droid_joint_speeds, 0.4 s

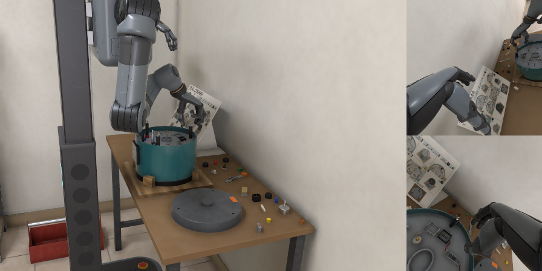R joints -12 18 -66 121 -35 -80 58, 318 18 247, 0 1 -100, 100 8 0, 45, tips 17 16 124, 26 77 124, 6 78 124, -13 40 67. L joints -38 58 56 123 104 -86 -38, 331 490 487, 0 0 -100, -76 65 0, 96, tips 17 13 122, 29 -106 123, 6 -107 125, -18 -107 121. Torso joints 837. Base. Camera -178 -1300 682, 37 87 -33, 93 -37 5

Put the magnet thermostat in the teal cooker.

[-0.02, 0.21, 0.49, 0.03, 0.28, 0.15, 0.07, 0.53, 0.000, 0.000, 0.000, 0.000, 0.000, 0.000, 0.000, 0.000, 0.000, 0.000, 0.000, 0.000, 0.00, 0.00, 0.00, 0.00, 0.00, 0.00, 0.00, 0.00, 0.000, 0.000, 0.000, 0.000, 0.000, 0.000, 0.000, 0.000, 0.000, 0.000, 0.000, 0.000, 0.001, 0.000, 0.000, 0.000]
